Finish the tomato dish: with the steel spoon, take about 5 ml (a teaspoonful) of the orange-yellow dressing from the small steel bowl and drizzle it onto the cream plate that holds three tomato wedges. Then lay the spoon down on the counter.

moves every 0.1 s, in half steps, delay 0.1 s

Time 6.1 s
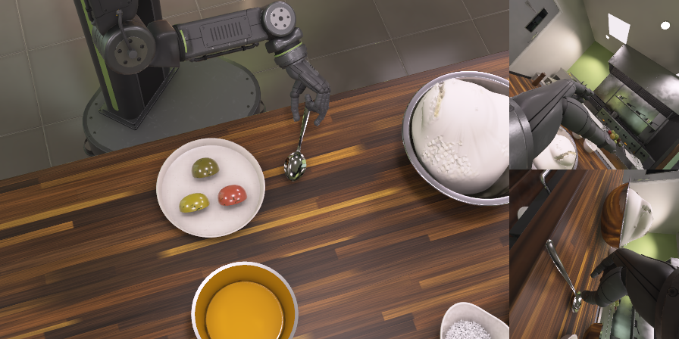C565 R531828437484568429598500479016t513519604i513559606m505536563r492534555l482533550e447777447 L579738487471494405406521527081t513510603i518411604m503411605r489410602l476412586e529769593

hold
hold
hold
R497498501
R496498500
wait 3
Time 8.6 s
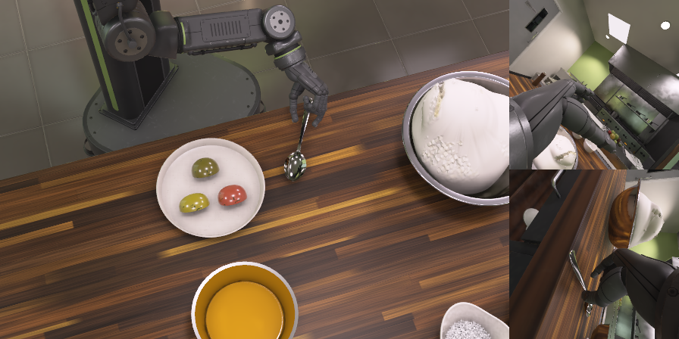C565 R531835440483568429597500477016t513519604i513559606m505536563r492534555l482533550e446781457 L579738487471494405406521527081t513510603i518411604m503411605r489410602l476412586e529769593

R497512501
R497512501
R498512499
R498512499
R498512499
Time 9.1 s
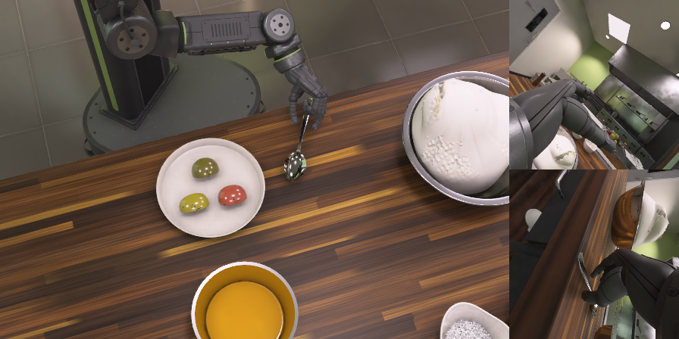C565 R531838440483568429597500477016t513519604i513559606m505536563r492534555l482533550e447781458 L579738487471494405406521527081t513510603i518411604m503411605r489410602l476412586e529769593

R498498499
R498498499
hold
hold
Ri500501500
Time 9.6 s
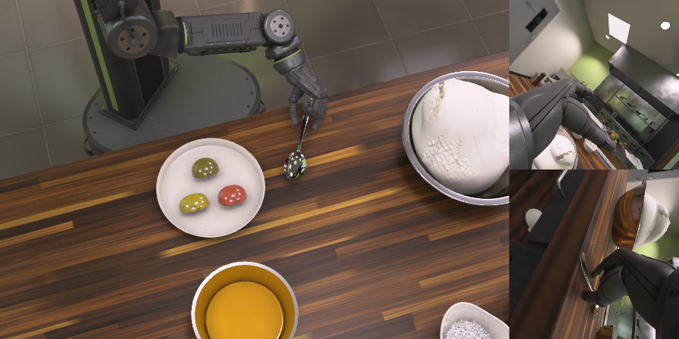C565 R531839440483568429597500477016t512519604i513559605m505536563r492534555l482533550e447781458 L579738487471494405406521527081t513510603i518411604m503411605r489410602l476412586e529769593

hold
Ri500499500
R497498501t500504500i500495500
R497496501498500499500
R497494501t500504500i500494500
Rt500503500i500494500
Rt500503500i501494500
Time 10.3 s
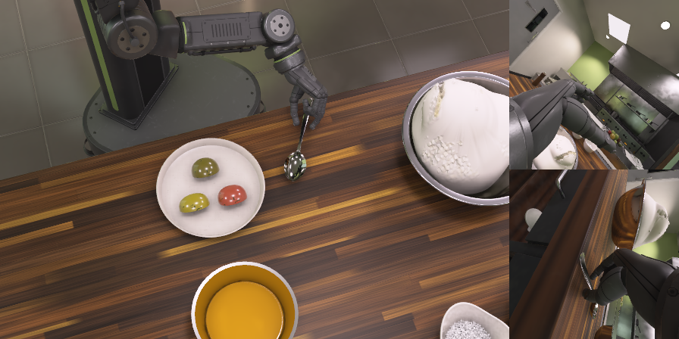C565 R531838440484568429597500477010t513523604i513554606m505536563r492534555l482533550e447781458 L579738487471494405406521527081t513510603i518411604m503411605r489410602l476412586e529769593

Rt500503501i501495500
Rt500503501
Rt500504500
Rt500503499i500497499
Rt500504499i500495499m500500498r500500499l501500499
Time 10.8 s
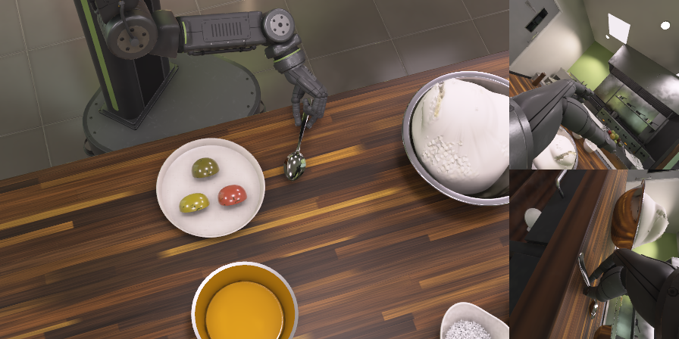C565 R531838440484568428597500477003t513527605i514548606m505536563r492534555l482533550e447781458 L579738487471494405406521527081t513510603i518411604m503411605r489410602l476412586e529769593

Rr500500498l501500498
Rm500500498
R495500502500496500500m500500498r500500498
R488500508500492500500l500501499
R481500516500484500500
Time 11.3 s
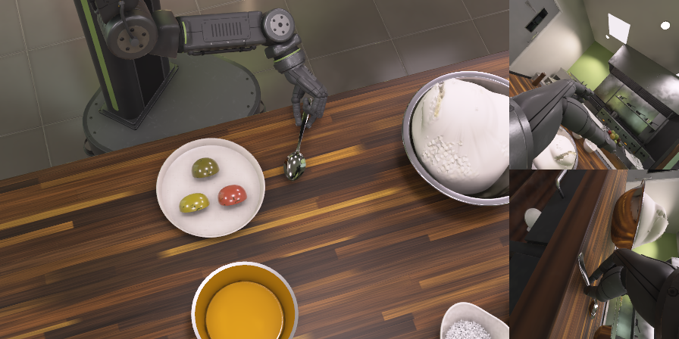C565 R531838440484568428598500478002t512527605i513547606m505536560r492534553l482533548e447781458 L579738487471494405406521527081t513510603i518411604m503411605r489410602l476412586e529769593

R474500524500476500500t501503499i501497499
R468500529500470500500t501502499
R465500530500468500500i500498499m500500501
R467502526500470500500t500503499
R471502519500476500500t500504499i500497499
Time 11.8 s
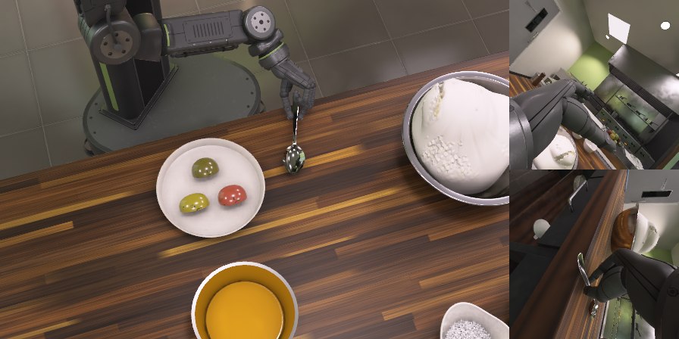C565 R526838445497568427600500496002t513527605i514547606m505536559r492534553l482534548e438780454 L579738487471494405406521527081t513510603i518411604m503411605r489410602l476412586e529769593

R481502512500484500500m500500499
hold
Rt500502500i500499500
R497498501t500499500i500501500m500500501
hold
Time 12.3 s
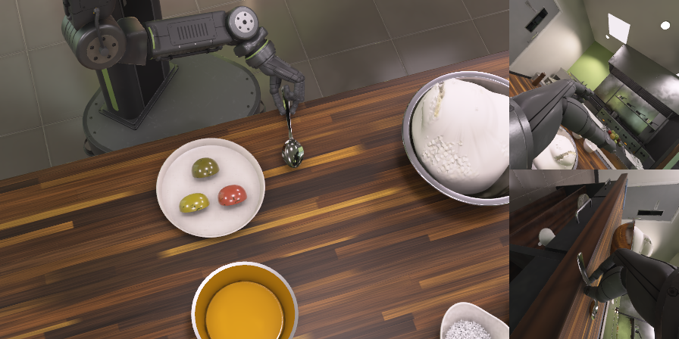C565 R523839448505568427600500507002t513527604i513547606m505537559r492534553l482534548e433779451 L579738487471494405406521527081t513510603i518411604m503411605r489410602l476412586e529769593

Rt500498500i500502500
Rt500497500i500503500
Rt500498500i499505500r500500501
Rt500501500m500500501r500500502l500500501
Ri499502500
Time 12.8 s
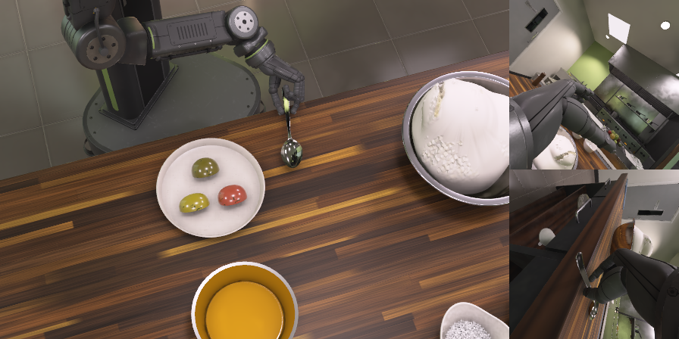C565 R523838448505568427600500507007t512524605i513550606m505537560r492534553l482534548e433779451 L579738487471494405406521527081t513510603i518411604m503411605r489410602l476412586e529769593

R500498500t500498500i500505500m500500502l500499502
R500494500t500499500i500503500m500500501r500500501
R498488499t500495500i500505500
R497478501t500494500i500506500
R497466501
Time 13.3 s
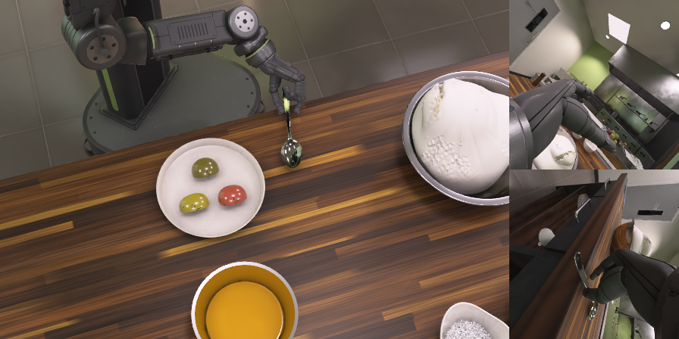C565 R523838448505568427600500507010t512523605i513555606m505537562r492534555l482533550e433779451 L579738487471494405406521527081t513510603i518411604m503411605r489410602l476412586e529769593

R498452499
R498448499
R498450499
R498464499
hold
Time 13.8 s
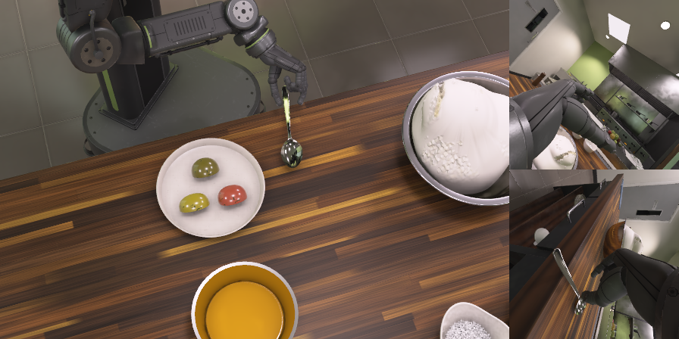C565 R523828448505568427600500507018t512518605i513560606m505537562r492534555l482533550e431777448 L579738487471494405406521527081t513510603i518411604m503411605r489410602l476412586e529769593

hold
R499498502
hold
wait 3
Rt500496501i500505501m500500505
Rt500487501i502514501m499503519
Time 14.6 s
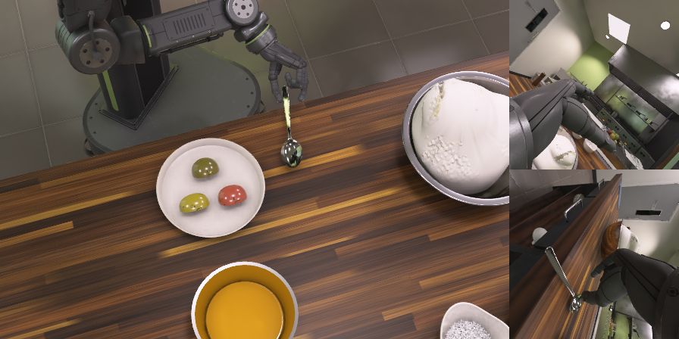C565 R523826448505568427600500507018t512518605i513561606m505537562r492534555l482533550e431777448 L579738487471494405406521527081t513510603i518411604m503411605r489410602l476412586e529769593

Rt500478500i505523500m498522537
Rt500476498i506520499m500548536
Ri505515497
Rm502532506
Rm501514500
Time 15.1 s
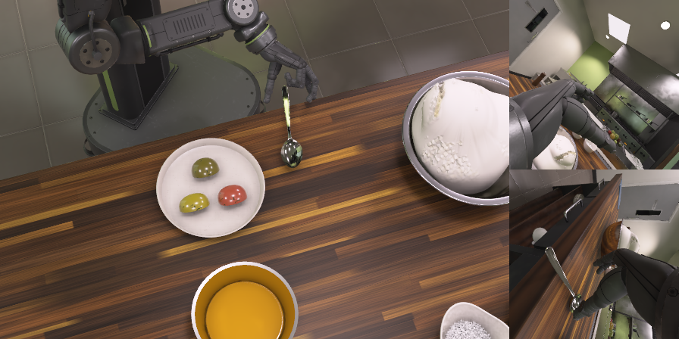C565 R523826448505568427600500507079t512491604i519586605m505580606r492534555l482533550e431777448 L579738487471494405406521527081t513510603i518411604m503411605r489410602l476412586e529769593

hold
hold
R495494502495494492500t500509501i500495500m500494500
R492490505489488483500t500515501i500490500m500488500
R488484508482480474500t500514501i500490500m500488500
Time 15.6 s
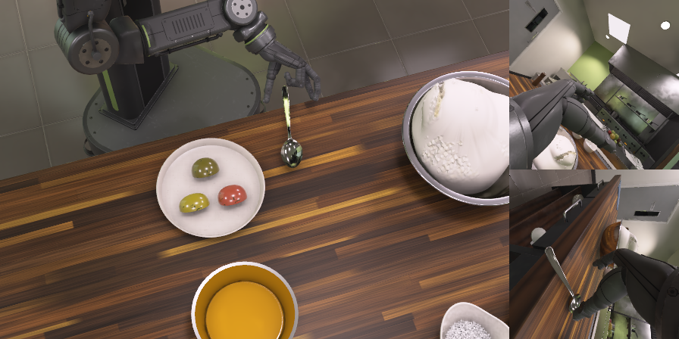C565 R523825448508566426600498509077t512495604i519583606m505586605r492534555l482533550e431777447 L579738487471494405406521527081t513510603i518411604m503411605r489410602l476412586e529769593

R486480510478474468500t500511500m500489500
R482478513473466464500t500511500i501493499m500488500
R482474515467458462500t500512500i501490500m500488500
R479474516464448461500t500505500i500489500m500489500
R479474516460440464500t500503500i500495500m500495500
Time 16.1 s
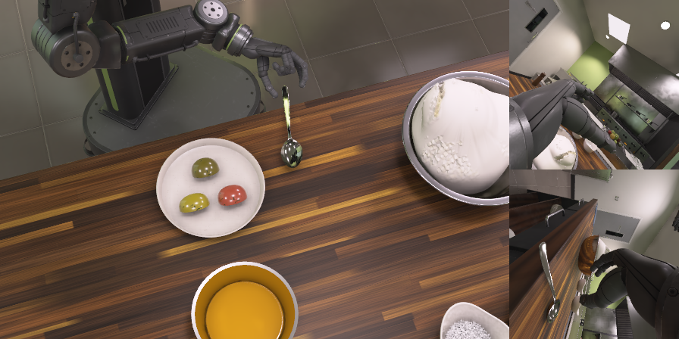C565 R521820451541545421591478535041t512514605i520568606m505567606r492534555l482533550e423774444 L579738487471494405406521527081t513510603i518411604m503411605r489410602l476412586e529769593

R477474515456432469500t500499500i500498500m500499500
R478476513452428475500t500503499i500499499m500499499r500500499l500500499
R478478513446424484500t500501500i500497500m500499500r500500501l501500500e514440422
R479480511441424493500t500503500i500498500m500498500r499500500
R481486512435426501500m500498500r500500499l500500499
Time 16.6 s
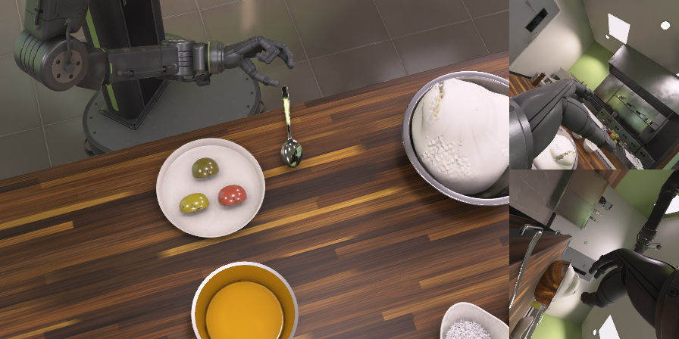C565 R517813455587505450550488586034t512516605i520562605m505562605r492534555l483533550e421761427 L579738487471494405406521527081t513510603i518411604m503411605r489410602l476412586e529769593

R481490512430428510500i500499500m500499500r500501500l500500501
R482496513425436517500t501500500r500500501l500500501
R482502513421444522500t500499500r500500501l500500501
R484508513417456522500
R485512516415466521500
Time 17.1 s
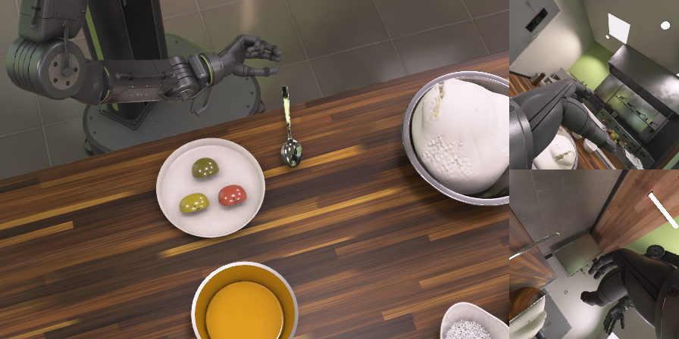C565 R514812459600501491508537592032t513517605i520562605m505561605r492534556l482533550e423750417 L579738487471494405406521527081t513510603i518411604m503411605r489410602l476412586e529769593

R487516523418476518500
R486520525422484515500
R485526522423494512500e422580601
R484532515423502507500e430582619
R487534512426510502500e443578630
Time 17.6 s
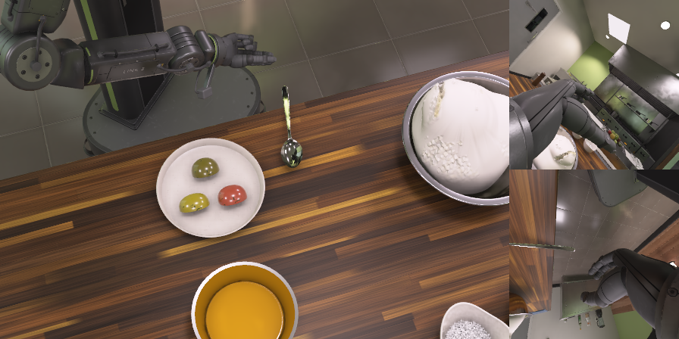C565 R511818465599512501488587548032t512517605i520562605m505561605r492534556l482533550e409759431 L579738487471494405406521527081t513510603i518411604m503411605r489410602l476412586e529769593

R489534513431512496500e449570641
R489532513439514492500
R490530515447514489500
R490526515457512488500
R493522514466510487500
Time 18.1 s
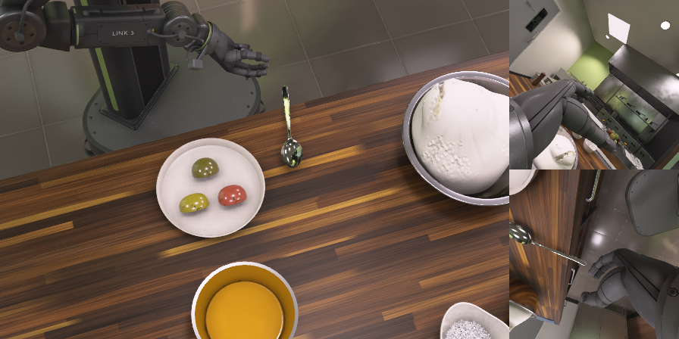C565 R509824466599506489495600509032t512517605i520562605m505561605r492534556l482533550e401770455 L579738487471494405406521527081t513510603i518411604m503411605r489410602l476412586e530769593

R496532509478506490500
R499548502
R502560494
R504564484
R505558481
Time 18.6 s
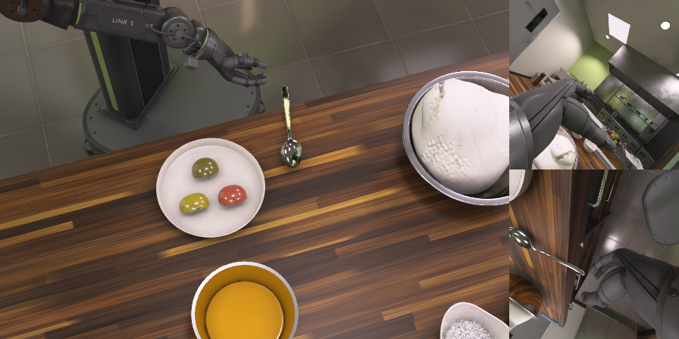C565 R509834466599499485500600496032t512517605i520562605m505561605r492534556l482533550e401774473 L579738487471494405406521527081t513510603i518411604m503411605r489410602l476412586e530769593

R505546481
R503528486
hold
hold
R500500500
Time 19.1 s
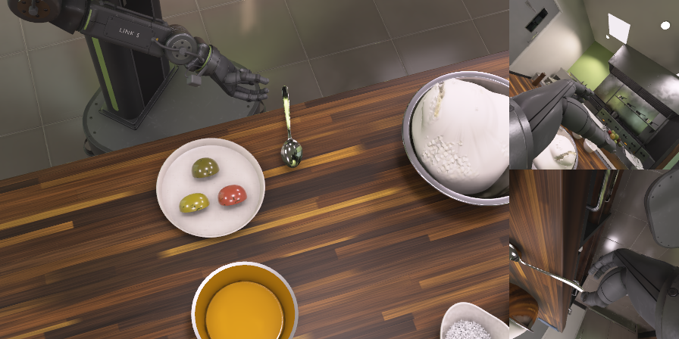C565 R510842463599499485500600496032t512517605i520562605m505561605r492534556l482533550e406777475 L579738487471494405406521527081t513510603i518411604m503411605r489410602l476412586e530769593

hold
hold
R504498495
R511498489497500501500
R522500487
R531502486
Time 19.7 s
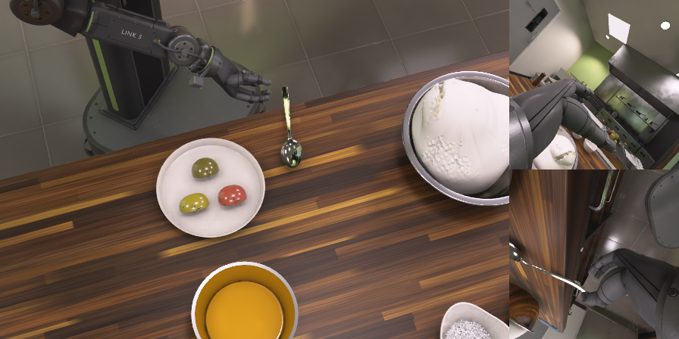C565 R511842462599499485500600495032t512517605i520562605m505561605r492534556l482533550e407777474 L579738487471494405406521527081t513510603i518411604m503411605r489410602l476412586e530769593

R537500488
R536498490
R529498496
R522498498
R515498499
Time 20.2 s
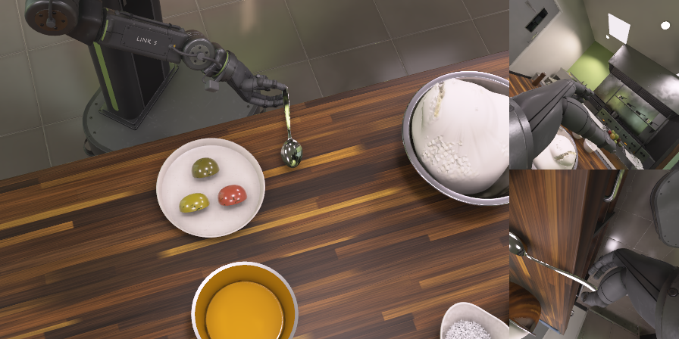C565 R519842459599500485500600495032t512517605i520562605m505561605r492534556l482533550e413779470 L579738487471494405406521527081t513510603i518411604m503411605r489410602l476412586e530769593

hold
hold
Rt500502500i500499500m500499500
Rt500506499i500497499m500497499
Rt500501500i500499500m500499500
Rt501506499i500497500m500497500
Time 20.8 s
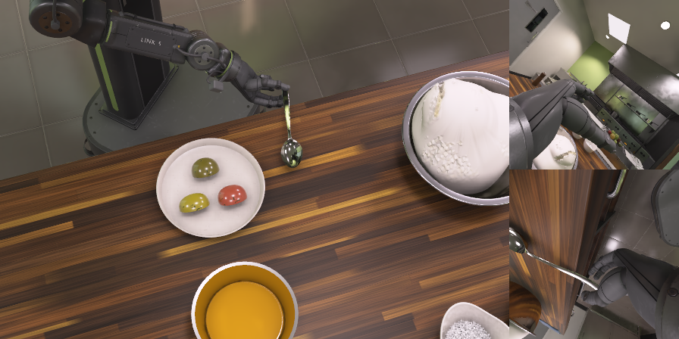C565 R520842459599500485500600495027t513520604i520560605m505559605r492534556l482533550e415780469 L579738487471494405406521527081t513510603i518411604m503411605r489410602l476412586e529769593

Rt502518495i499491498m500492497r500500498l500500498
Rt500502500i500498500m500498500r500500499l501500500
Rt499500501i500497501m500497501r500500501
Rt499496502i500499501m500498502r500500501l500500501
Rt500501501i500496500
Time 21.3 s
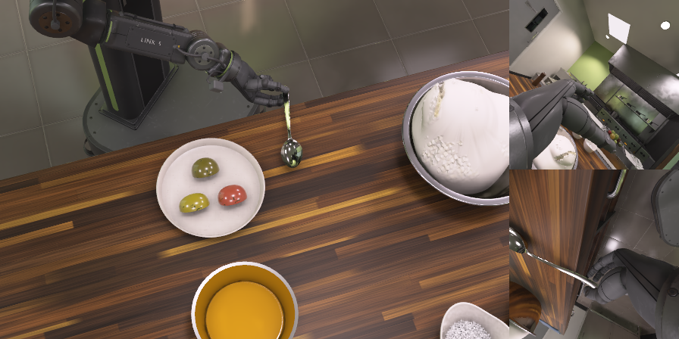C565 R521842459599500485500600495017t513526604i520555605m505555605r492534555l483533550e415780469 L579738487471494405406521527081t513510603i518411604m503411605r489410602l476412586e529769593

Rt500503501i500494500m500495500
Rt500504500m500495500
Rt500505500i500495500m500495500
Rt500505500i500494500m500495500
Rt500505500i500494500m500495500
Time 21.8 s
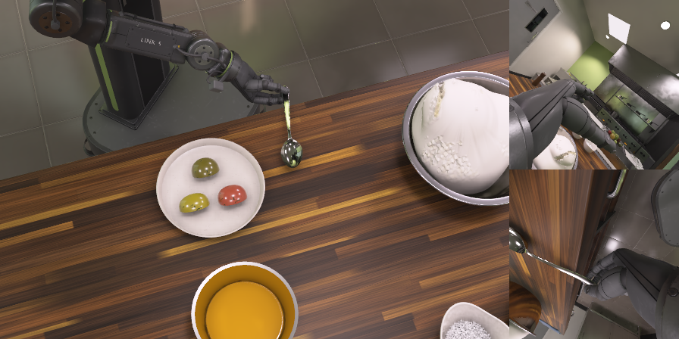C565 R520842459599500485500600495004t513531605i520547606m505547606r492534556l482533550e415780469 L579738487471494405406521527081t513510603i518411604m503411605r489410602l476412586e529769593

Rt500505500i500494500m500495500
Rt500507497i499496498m500497498
Rt503525488i497488494m499489493r500500498l500500498
Rt506539474i495481489m498483488l501500498
Rt508543467i494479486m498481486r500500497
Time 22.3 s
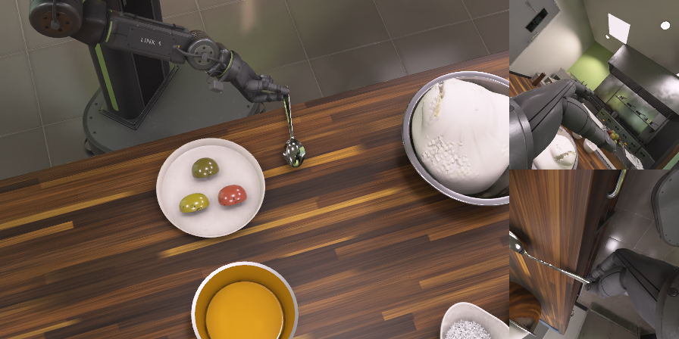C565 R520842459599500485500600495000t513533604i520543606m505543604r492534555l482533549e415780469 L579738487471494405406521527081t513510603i518411604m503411605r489410602l476412586e529769593

Rt508543468i493478486m498480487l501501498
Ri493476486r500500498
Rm498479486r500500498l500500498
Rt507541469r500500498l500500498
R497494497
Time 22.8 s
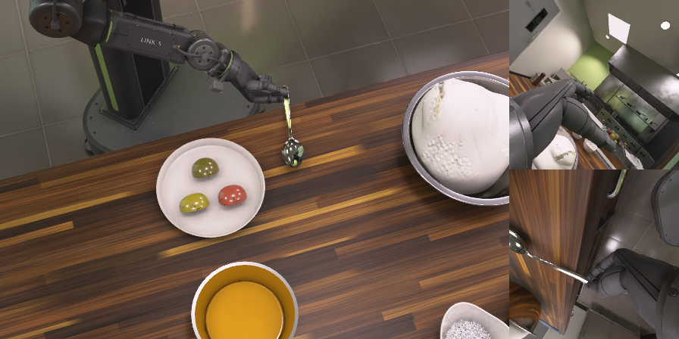C565 R521842459599500485500600495000t513535604i520544606m505543605r492534551l482533546e415780469 L579738487471494405406521527081t513510603i518411604m503411605r489410602l476412586e529769593

R496484494497500501500i492475485r500500498l500500498
R495470490492500504500e487494482
R493456485490500505500e483490472
R493446480489500507500r500501498l500501499e480486463
R490442475492500505500e480480452
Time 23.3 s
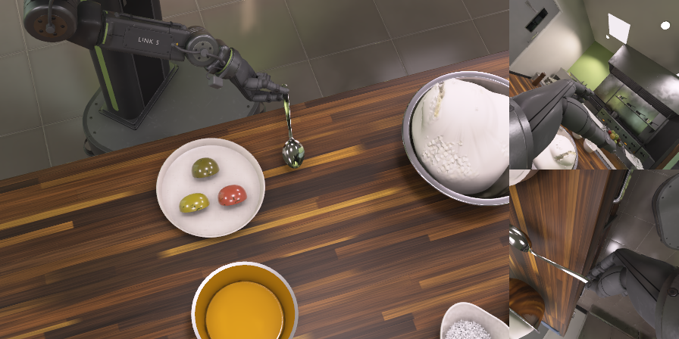C565 R520836457599501485497600491000t514535604i520544606m505543605r492534549l482533544e413779466 L579738487471494405406521527081t513510603i518411604m503411605r489410602l476412586e530769593

R492442469494502504500e483480453
R495442462497504503500e487480455
R499440451499512504500
R504438438499518502500r499501499l500501499
R509440424499524502500
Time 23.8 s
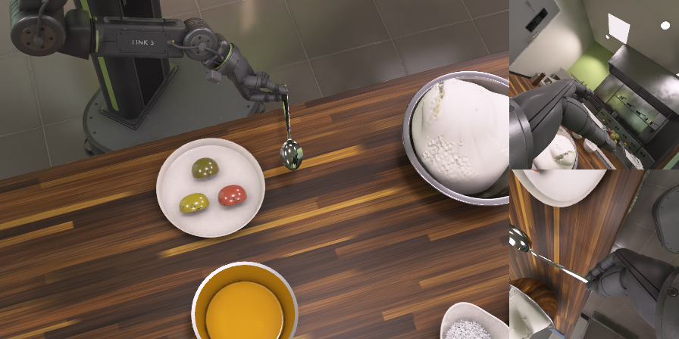C565 R519824449598505481493599488000t514535604i520544606m505543605r492535548l482534543e409774456 L579738487471494405406521527081t513510603i518411604m503411605r489410602l476412586e529769593

R513442415500530500500
R516446408500532500500
R516452401500534500500e531506486
R515460397499534502500
R513472396499534502500
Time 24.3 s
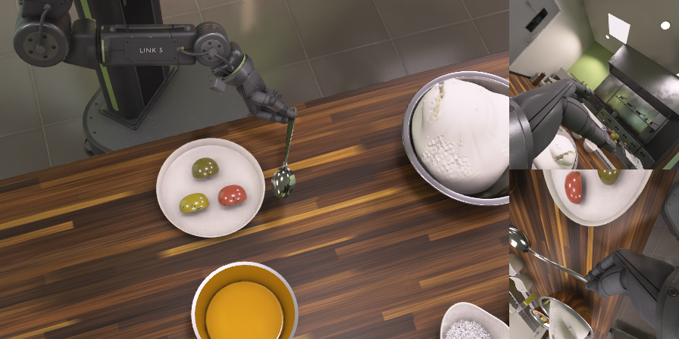C565 R522812428591506460489599491000t514535604i520544606m505543605r491535547l482535543e412773449 L579738487471494405406521527081t513510603i518411604m503411605r489410602l476412586e529769593

R512482393500532500500
R509492390502532501500
R508496381504532500500e549502478
R506498370509534499500e555498474
R506498364510534497500
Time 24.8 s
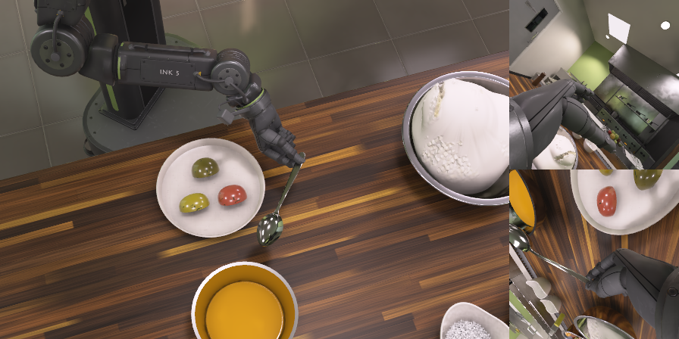C565 R524809399577508437487599497000t514535604i520544606m505543605r491535547l482535543e424774443 L579738487471494404406521527081t513510603i518411604m503411605r489410602l476412586e529769593

R505496363512534496500
R502496370510532495500
R500496380511530493500
R499496406508524495500
R497496433506516496500t506541470i492474484m498481487r500501500e541490483
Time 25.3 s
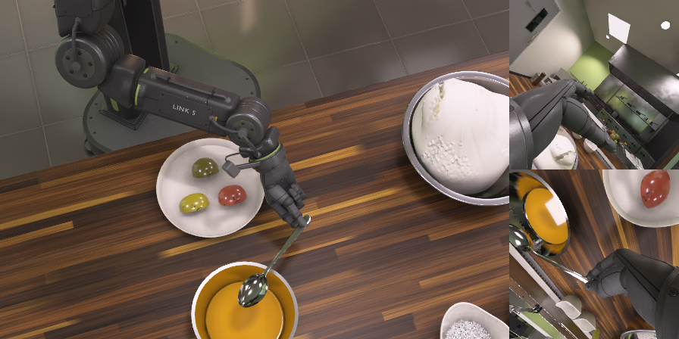C565 R525809372562511422491599507000t514535604i520544606m505543605r491535547l482535543e434771436 L579738487471494404406521527081t513510603i518411604m503411605r489410602l476412586e529769593

R497496463503508499500
R497498484503504499500
hold
hold
R499498502
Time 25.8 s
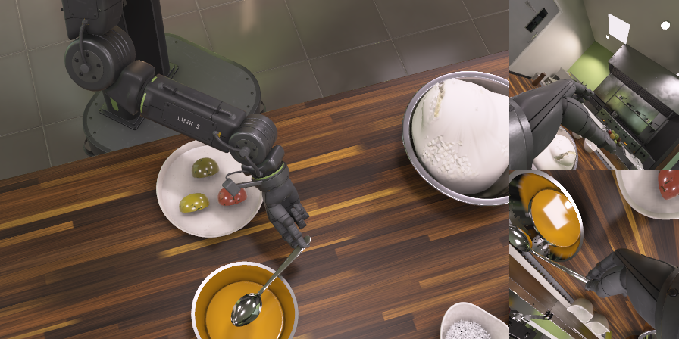C565 R525809365557512419493599510000t514535604i520544606m505543605r491536547l482535543e439769434 L579738487471494405406521527081t513510603i518411604m503411605r489410602l476412586e529769593

hold
hold
hold
R500498504
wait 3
R496500500505500498500
R493504502511500493500
R489512500519500488500
